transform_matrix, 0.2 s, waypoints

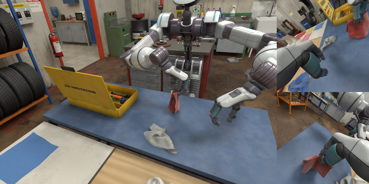R 715 108 155, -1 1 -100, -4 100 1, 0, tips 21 42 154, 30 62 155, 6 62 155. L 892 356 155, 0 -1 -100, -50 86 -1, 40, tips 21 -28 153, 30 -88 155, 6 -88 154. Base. Camera 1564 294 668, -76 -41 -51, -44 89 -7
right matrix: -0.999 -0.042 -0.009 0.715 -0.042 0.999 0.008 0.108 0.009 0.008 -1.000 0.155; gripper: 0.000; thumb: 0.021 0.042 0.154; index: 0.030 0.062 0.155; middle: 0.006 0.062 0.155
left matrix: -0.864 -0.504 0.001 0.892 -0.504 0.864 -0.006 0.356 0.002 -0.005 -1.000 0.155; gripper: 0.040; thumb: 0.021 -0.028 0.153; index: 0.030 -0.088 0.155; middle: 0.006 -0.088 0.154
base: 0.000 0.000 0.000

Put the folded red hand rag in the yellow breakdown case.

right matrix: -0.999 -0.043 -0.011 0.715 -0.043 0.999 0.007 0.107 0.010 0.008 -1.000 0.176; thumb: 0.024 0.064 0.147; index: 0.029 0.049 0.150; middle: 0.007 0.055 0.152
left matrix: -0.864 -0.504 0.001 0.892 -0.504 0.864 -0.006 0.355 0.002 -0.005 -1.000 0.155; thumb: 0.021 -0.029 0.153
